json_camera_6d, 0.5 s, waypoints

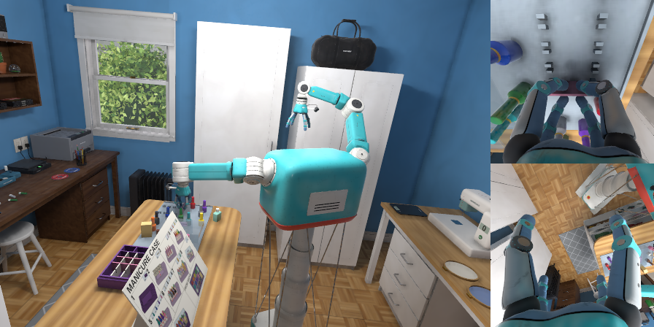R 305 -216 1620, -8 94 32, -93 5 -37, 126, tips 0 -73 123, 72 0 123, 0 72 123, -72 0 123. L -354 241 1597, -8 95 31, -66 -29 69, 21, tips 0 17 123, 17 0 123, 0 -17 123, -17 0 123. Base. Camera 824, 8 -94 -33
{"right": {"position": [0.305, -0.216, 1.620], "rotation": [0.362, 0.330, -0.872, -0.929, 0.047, -0.368], "gripper": 0.126, "thumb": [0.000, -0.073, 0.123], "index": [0.072, 0.000, 0.123], "middle": [0.000, 0.072, 0.123], "ring": [-0.072, 0.000, 0.123]}, "left": {"position": [-0.354, 0.241, 1.597], "rotation": [-0.744, 0.151, -0.651, -0.663, -0.286, 0.692], "gripper": 0.021, "thumb": [0.000, 0.017, 0.123], "index": [0.017, 0.000, 0.123], "middle": [0.000, -0.017, 0.123], "ring": [-0.017, 0.000, 0.123]}, "base": [0.000, 0.000, 0.000]}

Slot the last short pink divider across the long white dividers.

{"right": {"position": [0.305, -0.216, 1.620], "rotation": [0.362, 0.329, -0.872, -0.929, 0.047, -0.368], "gripper": 0.126, "thumb": [0.000, -0.073, 0.123], "index": [0.072, 0.000, 0.123], "middle": [0.000, 0.072, 0.123], "ring": [-0.072, 0.000, 0.123]}, "left": {"position": [-0.354, 0.241, 1.598], "rotation": [-0.744, 0.151, -0.650, -0.663, -0.288, 0.692], "gripper": 0.000, "thumb": [0.000, 0.008, 0.123], "index": [0.008, 0.000, 0.123], "middle": [0.000, -0.009, 0.123], "ring": [-0.009, 0.000, 0.123]}, "base": [0.000, 0.000, 0.000]}
